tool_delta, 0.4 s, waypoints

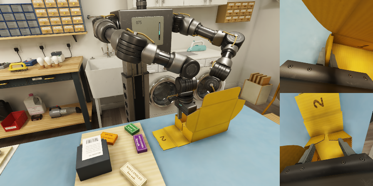R 202 465 580, 7 100 2, -32 0 95, 75. L 415 516 625, 17 85 -49, -94 0 -33, 9. Base. Camera 1304, -2 45 89, 100 5 0

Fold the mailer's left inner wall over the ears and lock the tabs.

R513506490499501500482 L507502491499499501518
